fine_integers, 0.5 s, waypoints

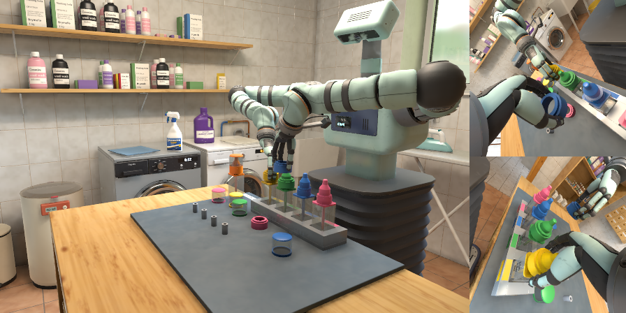R 320 -117 1011, 0 0 -100, 50 87 0, 60, tips 13 3 105, 18 75 106, 3 75 105. L 388 31 1078, 1 0 -100, 20 98 0, 45, tips 12 -10 104, 18 -67 105, 4 -67 105. Base. Camera 979 761 1284, -50 -84 -19, -86 51 0
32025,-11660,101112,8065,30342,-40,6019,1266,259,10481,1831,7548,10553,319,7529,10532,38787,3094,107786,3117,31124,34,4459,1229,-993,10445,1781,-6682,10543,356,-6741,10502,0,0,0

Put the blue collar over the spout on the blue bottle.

32040,-11670,101116,8066,30337,-45,6041,1271,239,10479,1828,7538,10550,326,7491,10531,31950,4447,107714,7918,30398,-5,3038,1359,-3067,10117,1707,-5245,10326,358,-5983,10356,-5,-7,0
